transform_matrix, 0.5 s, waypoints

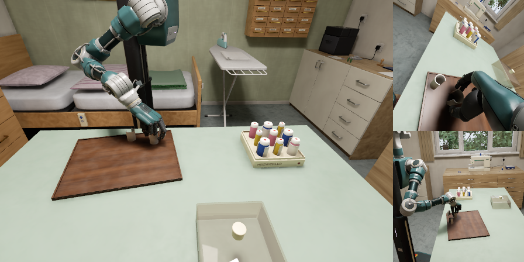R 158 -396 45, -1 0 -100, 100 -3 -1, 43, tips 15 18 124, 23 76 126, 6 76 125, -10 40 66, -21 39 59. Base. Camera 473 -997 487, -19 82 -54, 97 24 3
matrix: 0.026 1.000 -0.008 0.158 1.000 -0.026 0.003 -0.396 0.002 -0.008 -1.000 0.045; gripper: 0.043; thumb: 0.015 0.018 0.124; index: 0.023 0.076 0.126; middle: 0.006 0.076 0.125; ring: -0.010 0.040 0.066; little: -0.021 0.039 0.059
base: 0.000 0.000 0.000

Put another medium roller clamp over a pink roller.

matrix: 0.026 1.000 -0.008 0.158 1.000 -0.026 0.002 -0.396 0.002 -0.009 -1.000 0.045; gripper: 0.027; thumb: 0.015 0.026 0.124; index: 0.023 0.065 0.126; middle: 0.006 0.068 0.125; ring: -0.010 0.040 0.067; little: -0.020 0.039 0.059
